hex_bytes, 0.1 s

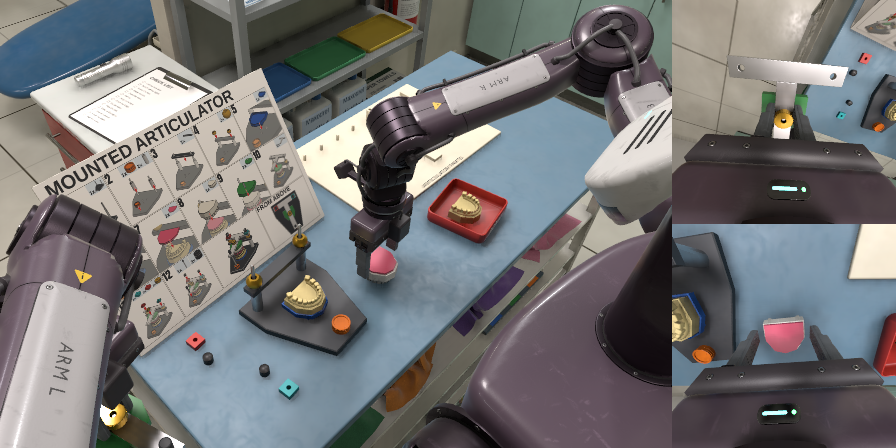R 83 748 651, 0 100 0, 64 0 77, 73. L -237 596 287, 0 100 0, 45 0 89, 26. Base. Camera 791, 1 72 70, 100 -1 0

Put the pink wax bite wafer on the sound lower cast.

7FB8068078137E97FF927800800800800800800FFF800800800
